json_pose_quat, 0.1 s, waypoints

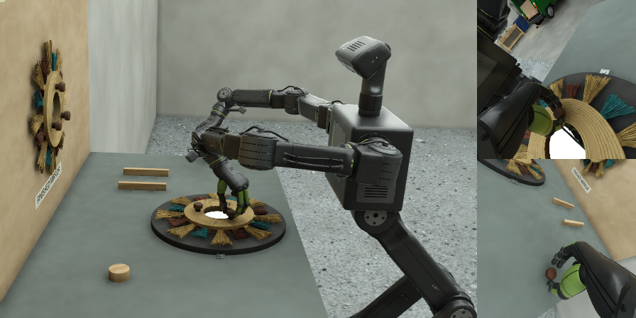R 459 -587 883, 0 0 -100, 70 71 0, 34, tips 14 22 124, 24 71 125, 7 71 125, -10 41 66, -21 39 59. L 402 51 906, 0 0 -100, 85 -53 0, 19, tips 14 -30 124, 23 -65 125, 6 -64 125, -10 -43 56, -22 -42 51. Base. Camera 508 1628 1580, -7 -95 -31, -100 6 6
{"right": {"position": [0.459, -0.587, 0.883], "rotation": [0.001, -0.380, -0.925, 0.001], "gripper": 0.034, "thumb": [0.014, 0.022, 0.124], "index": [0.024, 0.071, 0.125], "middle": [0.007, 0.071, 0.125], "ring": [-0.010, 0.041, 0.066], "little": [-0.021, 0.039, 0.059]}, "left": {"position": [0.402, 0.051, 0.906], "rotation": [0.001, 0.874, 0.486, -0.001], "gripper": 0.019, "thumb": [0.014, -0.030, 0.124], "index": [0.023, -0.065, 0.125], "middle": [0.006, -0.064, 0.125], "ring": [-0.010, -0.043, 0.056], "little": [-0.022, -0.042, 0.051]}, "base": [0.000, 0.000, 0.000]}

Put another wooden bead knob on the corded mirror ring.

{"right": {"position": [0.458, -0.587, 0.883], "rotation": [0.002, -0.383, -0.924, 0.002], "little": [-0.022, 0.039, 0.059]}, "left": {"position": [0.402, 0.053, 0.904], "rotation": [0.000, 0.866, 0.500, -0.002], "gripper": 0.005, "thumb": [0.015, -0.034, 0.123], "index": [0.023, -0.063, 0.125], "middle": [0.006, -0.062, 0.125], "little": [-0.021, -0.041, 0.051]}}
